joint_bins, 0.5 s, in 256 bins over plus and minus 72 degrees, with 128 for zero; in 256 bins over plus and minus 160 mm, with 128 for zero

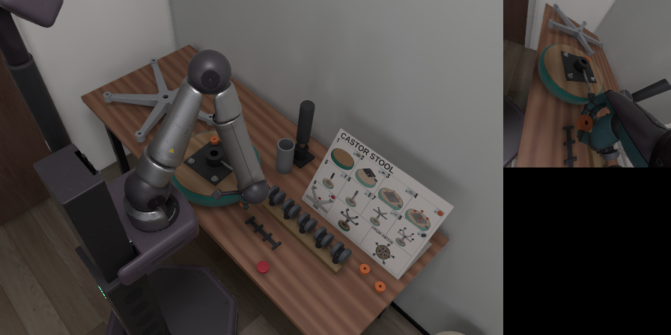R joints 9 36 -31 133 -101 -56 18, 333 -68 161, 0 -1 -100, 56 83 -1, 25, tips 15 26 124, 24 66 125, 6 65 125, -10 43 56, -22 42 51. Torso joints 671. Base. Camera -192 -673 1307, 43 47 -77, 74 -67 1

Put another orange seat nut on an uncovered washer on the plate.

90 126 145 108 82 118 130 26 128 128 128 128 128 128 128 128 128 128 128 128 128 128 128 128 128 128 128
